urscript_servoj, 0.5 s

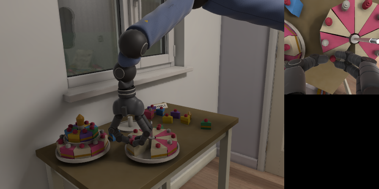R joints 111 6 -124 85 -62 24 -10, 820 58 65, -2 -4 -100, -100 2 2, 16, tips 0 -20 159, 15 17 160, -15 19 160. Torso joints 592. Base. Camera 595 790 441, 23 -94 -25, -97 -23 -4
servoj([1.9422, 0.0979, -2.1692, 1.4917, -1.0866, 0.4217, -0.1741])
rq_move(229)
set_thumb([0.000, -0.020, 0.159])
set_index([0.015, 0.017, 0.160])
set_middle([-0.015, 0.019, 0.160])
set_torso([0.592])
set_base([0.000, 0.000, 0.0000])

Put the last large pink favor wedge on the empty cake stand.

servoj([1.9709, 0.1077, -2.1557, 1.5014, -1.1068, 0.4425, -0.1796])
rq_move(224)
set_thumb([0.000, -0.021, 0.159])
set_index([0.015, 0.019, 0.160])
set_middle([-0.015, 0.021, 0.160])
set_base([0.000, 0.000, -0.0002])
